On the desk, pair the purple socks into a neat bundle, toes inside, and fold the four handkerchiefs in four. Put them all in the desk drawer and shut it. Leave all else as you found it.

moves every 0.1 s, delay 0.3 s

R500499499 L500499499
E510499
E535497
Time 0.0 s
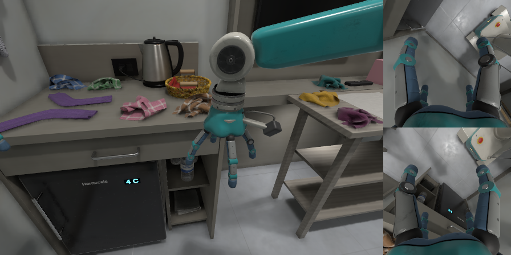C531 R515568329500600500401500484126t500427623i572500623m500572623r428500623e582493305 L400547311500600500599500516126t500573623i573500623m500427623r427500623e381519246 E491531

E566494
E586492
L500498499 E587492
E565494
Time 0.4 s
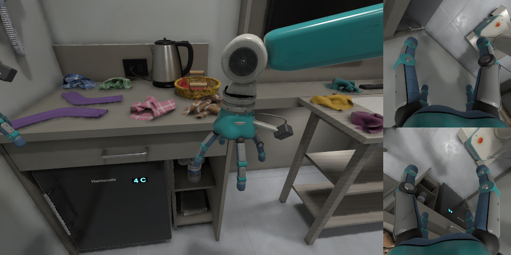C531 R523565330500600500401500489126t500427623i572500623m500572623r428500623e588491303 L407544318500600500599500511126t500573623i573500623m500427623r427500623e385517253 E496531

hold
hold
hold
hold
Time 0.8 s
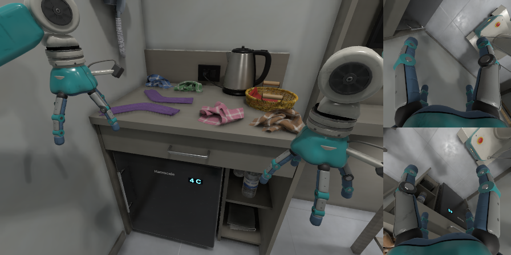C529 R553569313500600500403500523126t500427623i572500623m500572623r428500623e606494266 L440547341500600500597500477126t500573623i573500623m500427623r427500623e397520289 E514529

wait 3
R500496499 L500497499
R500492500e500499498 L500493499e501496499
R500487500e499497496 L500487500e501489499
R500483499e499492496 L500482499e501483499
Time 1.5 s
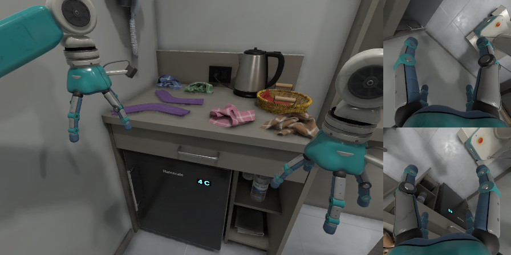C529 R558569310500600500404500529126t500427623i572500623m500572623r428500623e607494261 L446547344500600500596500471126t500573623i573500623m500427623r427500623e401520294 E517529

R500478499e499487496 L500478499e501481499
R500474499e500484497 L500474499e501479500
R500475499e500484497 L500475499e501479500
R500477499e499484498 L499476499e500480500
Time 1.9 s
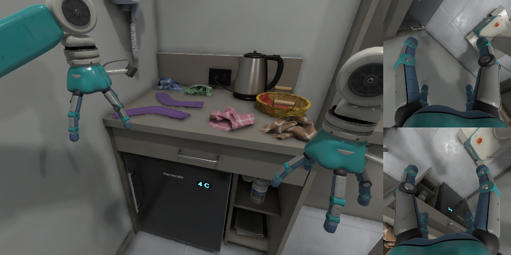C528 R559567311500600500404500529126t500427623i572500623m500572623r428500623e608496259 L448546346500600500595500470126t500573623i573500623m500427623r427500623e402519296 E517529

R500480499e499485498 L499479499e500481499
R500480499e499485498 L500480500e501481499
R500478499e499483498 L500479499e501480499
R500477500e499482498 L500478499e500479499
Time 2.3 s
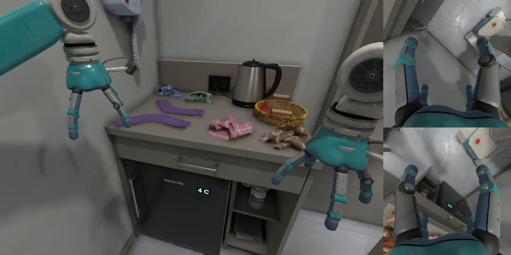C530 R558565307500600500404500528126t500427623i572500623m500572623r428500623e607497255 L446544340500600500596500471126t500573623i573500623m500427623r427500623e401518290 E517529

R500478499e499483499 L500478499e500479499
R500480499e499483498 L500479499e500480499
R499480499e499483499 L500479499e500480499
R499479499e499483499 L500479499e500481499
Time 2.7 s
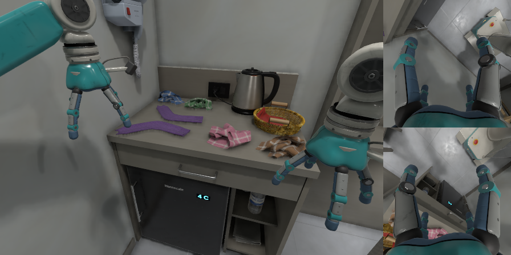C528 R559564314500600500404500529126t500427623i572500623m500572623r428500623e608497261 L447543348500600500596500471126t500573623i573500623m500427623r427500623e403517297 E517529

R500478499e499484499 L499479499e500481499
R500479499e499484498 L500480499e500481499
R500479500e499484499 L500479499e500480499
R500479499e499484499 L500478499e500480500
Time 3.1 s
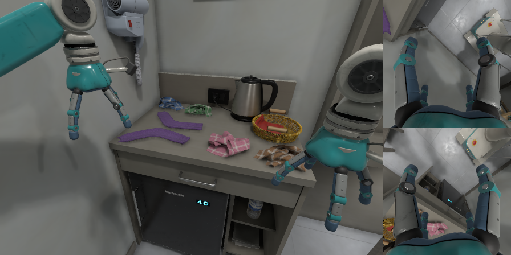C528 R558565311500600500405500530126t500427623i572500623m500572623r428500623e605500257 L446544347500600500595500470126t500573623i573500623m500427623r427500623e401518297 E517529

R500479499e499484498 L499479500e500480500
R500479499e499484498 L500479499e500480499
R500482499e498485498 L500482499e500481498
R500487499e497489498 L500487499e499484498
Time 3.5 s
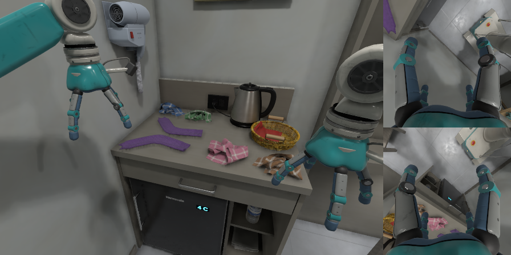C528 R559566313500600500404500529126t500427623i572500623m500572623r428500623e606502258 L447545347500600500596500471126t500573623i573500623m500427623r427500623e402519297 E517529

R499492499e498496498 L500492499e499491499
Re499501499
hold
hold
